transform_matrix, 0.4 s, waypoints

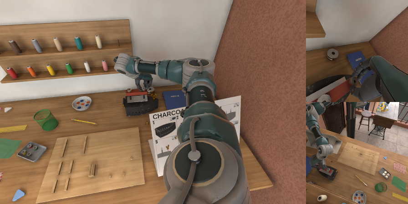R 466 -601 178, -1 1 -100, -32 -95 0, 19, tips 15 30 124, 24 65 125, 6 63 125, -10 43 56, -22 42 51. Base. Head -60 45. Camera 95 -77 704, 36 -61 -71, -86 -51 0
matrix: 0.949 -0.316 -0.010 0.466 -0.316 -0.949 0.005 -0.601 -0.012 -0.002 -1.000 0.178; gripper: 0.019; thumb: 0.015 0.030 0.124; index: 0.024 0.065 0.125; middle: 0.006 0.063 0.125; ring: -0.010 0.043 0.056; little: -0.022 0.042 0.051
base: 0.000 0.000 0.000
head: -1.039 0.779

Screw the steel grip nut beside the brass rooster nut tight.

matrix: 0.949 -0.314 -0.012 0.466 -0.314 -0.949 0.005 -0.602 -0.013 -0.002 -1.000 0.179; gripper: 0.026; thumb: 0.015 0.026 0.124; index: 0.024 0.068 0.125; middle: 0.006 0.068 0.125; little: -0.021 0.041 0.052
